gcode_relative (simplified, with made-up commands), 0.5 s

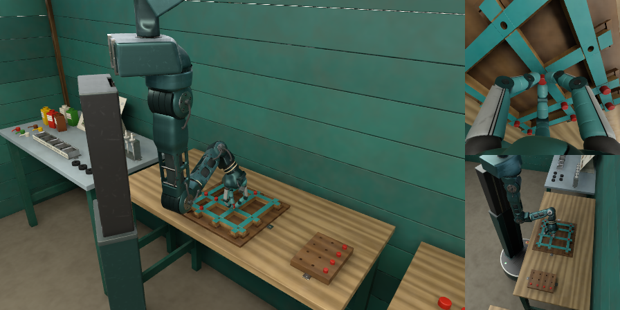R 344 121 53, 0 0 -100, -81 58 0, 10, tips 0 -13 151, 11 7 152, -11 7 152. Base. Camera -144 -969 836, 36 83 -43, 92 -39 2

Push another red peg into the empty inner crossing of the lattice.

G91 G1 X0.1 Y-0.1 Z-7.6 A0.0 B0.0 C0.0 S0.0
